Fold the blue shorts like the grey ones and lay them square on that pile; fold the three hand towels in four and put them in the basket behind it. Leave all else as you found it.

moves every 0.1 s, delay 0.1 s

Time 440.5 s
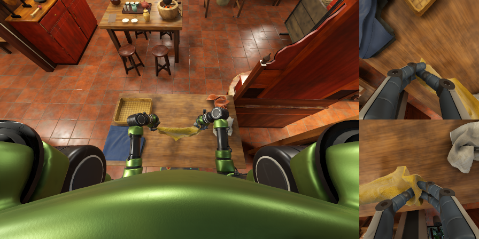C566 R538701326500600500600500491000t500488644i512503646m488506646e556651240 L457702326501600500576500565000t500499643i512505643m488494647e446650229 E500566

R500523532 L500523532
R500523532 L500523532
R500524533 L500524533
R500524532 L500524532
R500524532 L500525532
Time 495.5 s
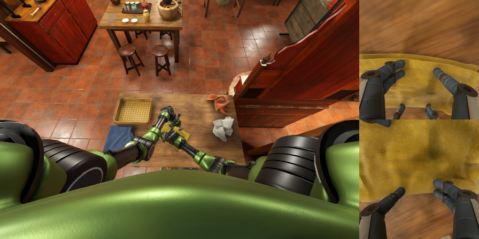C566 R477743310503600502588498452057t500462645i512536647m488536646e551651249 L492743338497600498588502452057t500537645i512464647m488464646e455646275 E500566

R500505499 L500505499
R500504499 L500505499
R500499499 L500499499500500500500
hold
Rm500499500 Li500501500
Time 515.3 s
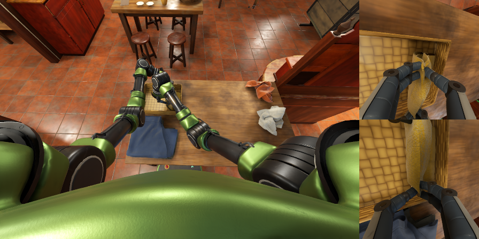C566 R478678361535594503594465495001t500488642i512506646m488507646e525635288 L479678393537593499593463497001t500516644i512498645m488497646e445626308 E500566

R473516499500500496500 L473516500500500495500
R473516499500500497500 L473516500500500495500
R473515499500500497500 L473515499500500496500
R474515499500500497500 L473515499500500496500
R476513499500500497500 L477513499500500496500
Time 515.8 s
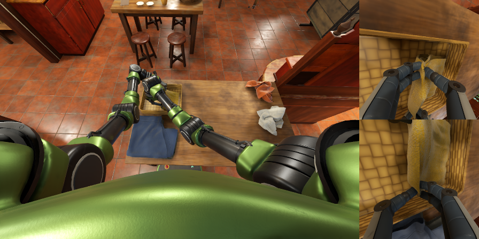C566 R465686361540591503591460495001t500489642i512506646m488507646e515627292 L467685394544590499590456497001t500516644i512498645m488498646e437622311 E500566

R481510499 L481511499
R488506499501500499500 L488506499
R494503499
hold
hold
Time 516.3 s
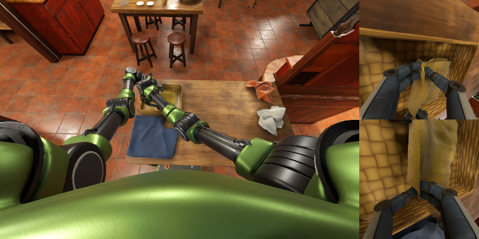C566 R460689361542590503590458495001t500489642i512506646m488507646e511622294 L461689394547588499588453497001t500516644i512498645m488498645e434618314 E500566

hold
hold
hold
R502499499
R503498499 L503498498500500499500
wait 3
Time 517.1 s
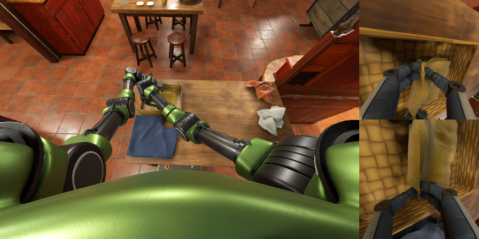C566 R460688361542591503591458495001t500489642i512506646m488507646e511623294 L462689394547588499588453497001t500516644i512498645m488498645e434618315 E500566

hold
R500499498500500501500t500525486i500477487m500477487 L499498498t500470483i500521487m500523486
R498498497t500515493i500489493m500488493 L497497498500500501500t500481490i500509494m500510493
R496497496500500502500t500495500i500509499m500508499 L496496498t500500499i500488501m500489500
R495497496500500503500t500483503i500521501m500521501 L495496498t500513501i500475502m500475501
R495497496501500503500t500480503i500523501m500523501 L495496498t500516502i500474502m500474501
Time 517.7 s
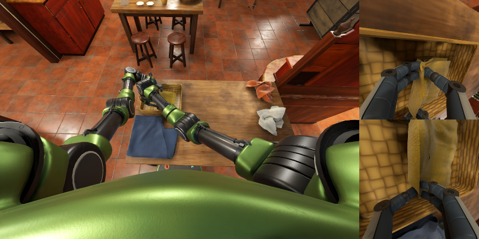C566 R459688360541591503591459495005t500487642i512510645m488510645e511623294 L461688394547589499588453497007t500516644i512492645m488492645e434618314 E500566

R496497497501500503500t500482503i500519501m500519501 L495496498t500516502i500478501m500476500
R496497497501500503500t500492501i500508500m500508500 L495496498500499501500t500507501i500491500m500490500
R496496497501500503500t500499500i500502500 L495496498t500501500i500498500m500498500
R495496497501500503500m500499500 L495497498i500502500
R495496497501500503500 L495497498500500501500
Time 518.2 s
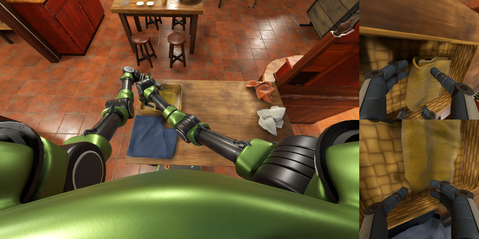C566 R457687360537593505593464494043t500469645i512530646m488530646e512625292 L458687394546589499589454497044t500531646i512470647m488469646e433619313 E500566

R495497497500500503500 L495497498t500499500m500502500
R496497497500499503500 L495496499
R497498497
hold
hold
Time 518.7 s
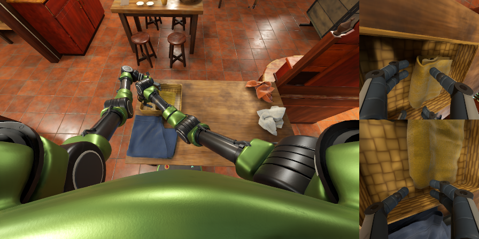C566 R455686359534594505594467495042t500470645i512529646m488529646e512625292 L456686394545589499589455497042t500530645i512471647m488471646e432618314 E500566

hold
R503490496501500504500 L503490498500500503500
R505480493501500507500 L505479498500500506500
R510464488501500512500 L508464498500500510500
R516454485501499515500 L509453496501500512500
R527452485501499516500 L506451494501500513500
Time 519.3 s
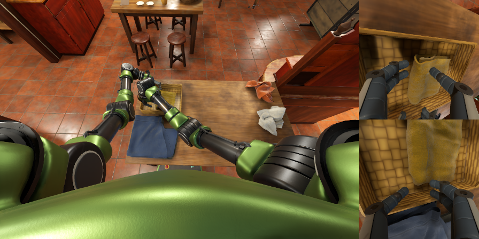C566 R456681357527596506596473495042t500470645i512529646m488529646e516629289 L457681394540591499591459497042t500530646i512471647m488471646e434622311 E500566

R537457487501499516500 L502455490500500513500
R547467492499500512500 L496464487499498512500
R554476496498501508500 L492473484499495510500
R558483499497502505500 L490481482499493508500
R560488500497502503500 L488486481499493506500
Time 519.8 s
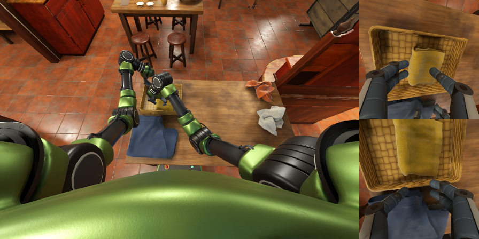C566 R472665353507600506600494495042t500470645i512529646m488529646e532640282 L456664390523597500597477500042t500530646i512471647m488471646e438629304 E500566

R561491501498502503500 L487488481499493505500
R561493502498502502500 L486489481499494505500
R561493503498502502500 L486490480499494505500
R561494503498501502500 L486491481499494505500
R561494503498501502500 L486492480499494505500
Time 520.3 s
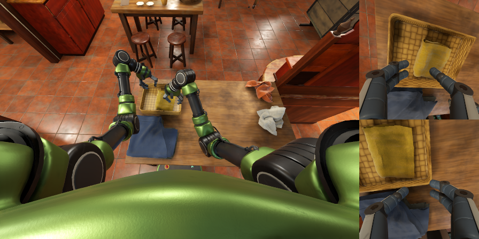C566 R494661354503600503600497493042t500470645i512529646m488529646e541643280 L450660383516599500598484509042t500530646i512471647m488471646e437633299 E500566

R559495502498501502500 L486492481499494505500
R551495502 L488493483499495505500
R540496501499501501500 L491494487
R524498500 L494496492499498502500
R512499500
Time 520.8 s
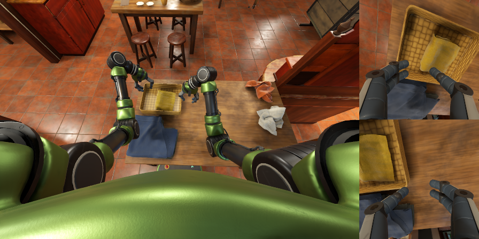C566 R516659356500600501600500491042t500470645i512529646m488529646e549645279 L445657376509600500598491517042t500530646i512471647m488471646e437636294 E500566

hold
hold
hold
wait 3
L500500500
hold
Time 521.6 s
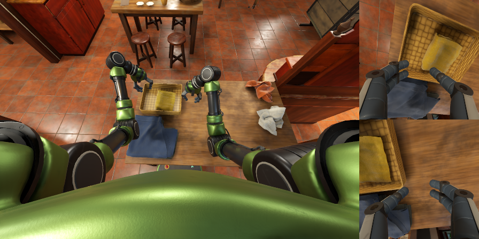C566 R519659356500600501600500491042t500470645i512529646m488529646e550645279 L444657375509600499598492518042t500530646i512471647m488471646e436636294 E500566

hold
hold
B500499500
B500494500
B500485500
B500475500
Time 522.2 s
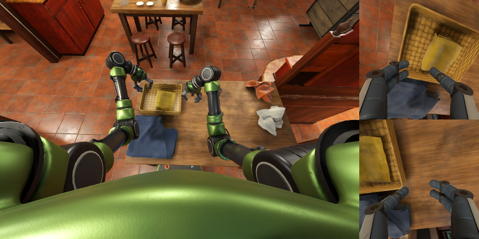C566 R520659356500600501600500491042t500470645i512529646m488529646e551645279 L444657376509600499598491518042t500530646i512471647m488471646e437636294 E500566

B500464500
B500455500
B500447500
B500440500
B500435500
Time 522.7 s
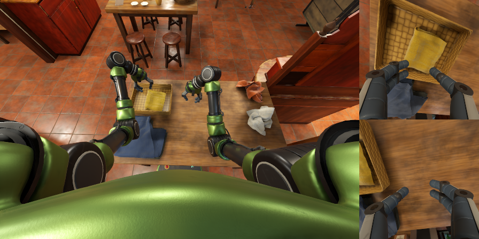C566 R520659356500600501600500491042t500470645i512529646m488529646e551645279 L444657376509600499598491518042t500530646i512471647m488471646e437636294 E500566

B500431500
B500430500
B500429500
B500430500
B500433500
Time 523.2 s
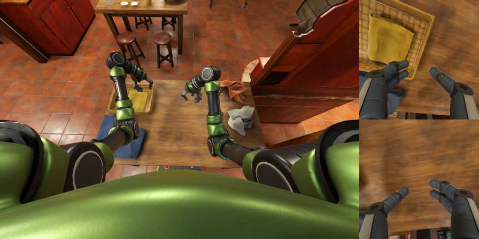C566 R519659356500600501600500491042t500470645i512529646m488529646e546645279 L444657376509600499598492518042t500530646i512471647m488471646e433636294 E500566

B500438500
B500444500
B500451500
B500460500
B500470500
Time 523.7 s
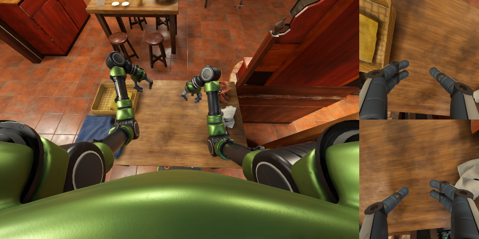C566 R519659356499600501600501491042t500470645i512529646m488529646e547645279 L443657376508600499598492518042t500530646i512471647m488471646e433636294 E500566

B500480500
B500490500
hold
hold
hold
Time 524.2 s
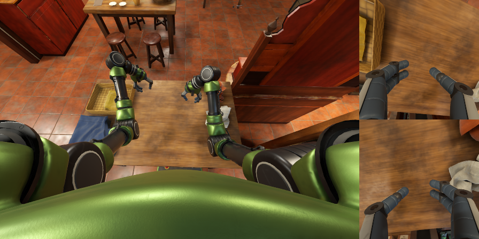C566 R519659356500600501600500491042t500470645i512529646m488529646e550645279 L444657376509600499598492518042t500530646i512471647m488471646e436636294 E500566

hold
hold
hold
R501503499e500503501 L501503499e500503501
R500510499e500510501 L500510499e500510501
